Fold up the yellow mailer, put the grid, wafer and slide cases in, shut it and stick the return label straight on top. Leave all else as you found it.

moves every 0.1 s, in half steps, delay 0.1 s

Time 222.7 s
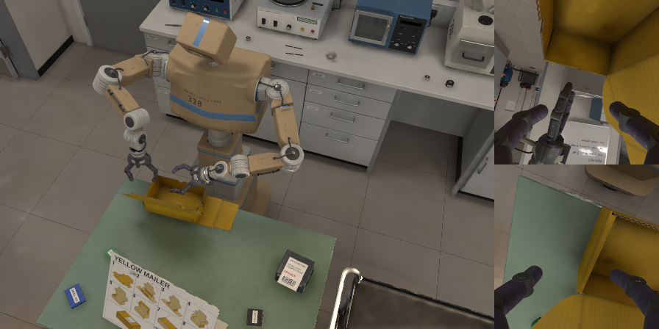C552 R393878520498599485600502503075t500454646i500546647e367789573 L428869512411544512501528404052t500539646i500471645e545836517

R510502499501478496500 L519486486532480500500
R510502499499478494500 L519486486531480501500t500504500
R510500499499480494500 L519488486532480502500i500496500
R512500501499480494500 L520488485532480502500
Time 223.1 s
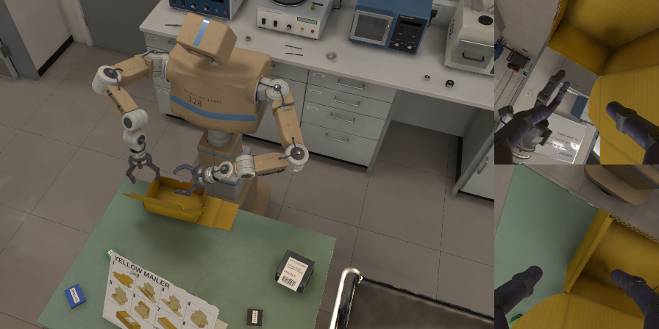C552 R396879519504599485598499518075t500454646i500546647e366790573 L432867508409541509514549414065t500542646i500460646e549838518

R513500499499480494500 L520490485532482502500
R510502499499478494500 L518490483534480503500
R510502499497480493500 L518490483534480503500
R512502501497480493500 L518490483532482502500
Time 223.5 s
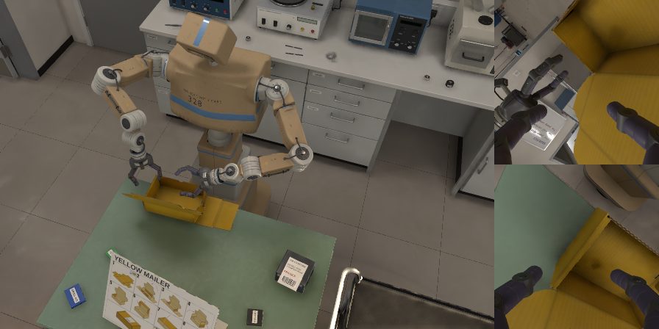C552 R398879518509599486595496531075t500454646i500546647e366791573 L435865505408539506523566429066t500542646i500459646e552839519

R511500502496480495500 L518490483532482502500
R510500499498480496500 L517490482534482503500
R510502499496478495500 L518490481534482503500
R510502499496478495500e501502498 L519488479533482505500
